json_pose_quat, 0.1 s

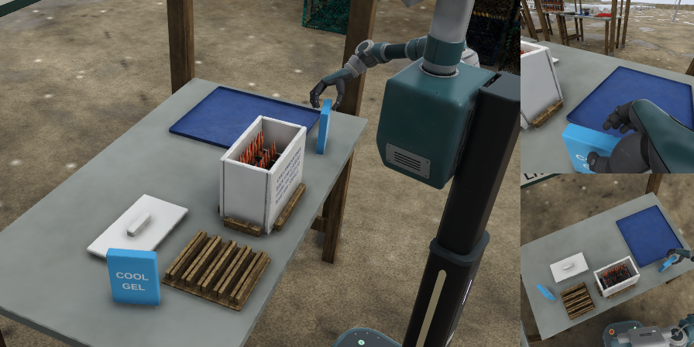R 529 -387 154, -24 50 -83, 90 44 1, 46, tips 25 25 124, 21 79 125, 4 92 125, -12 91 122, -28 99 105. Base. Camera -326 1082 1063, 50 -65 -58, -77 -63 4
{"arm": {"position": [0.529, -0.387, 0.154], "rotation": [0.243, -0.503, -0.814, -0.159], "gripper": 0.046, "thumb": [0.025, 0.025, 0.124], "index": [0.021, 0.079, 0.125], "middle": [0.004, 0.092, 0.125], "ring": [-0.012, 0.091, 0.122], "little": [-0.028, 0.099, 0.105]}, "base": [0.000, 0.000, 0.000]}

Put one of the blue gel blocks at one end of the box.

{"arm": {"position": [0.531, -0.385, 0.151], "rotation": [0.242, -0.503, -0.814, -0.159]}}
